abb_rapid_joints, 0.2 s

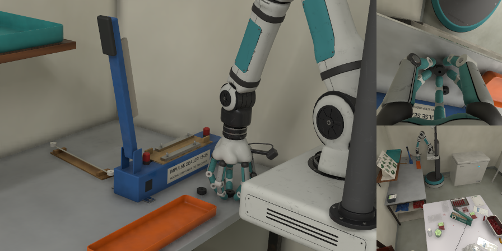R joints 13 21 138 1 21 -74, 395 -78 815, 0 0 -100, 50 87 0, 36, tips 0 -26 146, 25 -8 147, 15 21 146, -15 21 147, -25 -8 146. Torso joints 650. Base. Camera -454 1107 1498, 61 -72 -33, -75 -66 5
MoveAbsJ [13.4,21.2,138.1,0.7,20.6,-74.0], vmax, fine, tool0;
g_MoveTo 35.9;
Set_thumb [0.0,-25.7,146.0];
Set_index [24.9,-8.2,146.7];
Set_middle [15.5,21.0,146.1];
Set_ring [-15.2,21.1,146.6];
Set_little [-25.0,-8.2,146.1];
Set_torso [649.7];
Set_base [0.0,0.0,0.0];

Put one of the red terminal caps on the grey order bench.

g_MoveTo 35.6;
Set_thumb [0.0,-25.6,147.0];
Set_index [24.5,-8.4,146.8];
Set_middle [16.1,21.6,146.1];
Set_ring [-15.2,20.8,146.7];
Set_little [-24.8,-8.3,146.2];
Set_base [0.0,0.1,0.0];
